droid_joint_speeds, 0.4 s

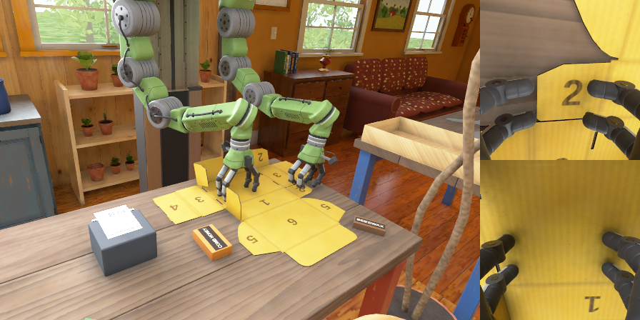R joints -21 -2 36 73 129 137 59, 472 -47 17, 1 1 -100, -1 100 1, 89, tips 18 -54 147, 18 51 147, -18 55 147, -18 -56 146. L joints 3 4 47 47 52 -120 133, 554 175 10, 2 -19 -98, 7 -98 19, 48, tips 18 32 130, 18 -32 131, -18 -31 131, -18 31 130. Torso joints 691. Base. Camera 1185 -612 538, -71 57 -41, 60 80 7

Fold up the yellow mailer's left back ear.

[-0.01, 0.00, 0.00, 0.00, 0.00, -0.01, -0.02, 0.21, 0.003, 0.001, 0.001, 0.000, 0.008, -0.002, 0.000, 0.000, 0.000, 0.000, 0.003, 0.001, -0.05, -0.27, 0.03, 0.29, -0.25, 0.36, 0.13, 0.62, 0.000, 0.000, 0.000, 0.000, 0.000, 0.000, 0.000, 0.000, 0.000, 0.000, 0.000, 0.000, 0.000, 0.000, 0.000, 0.000]
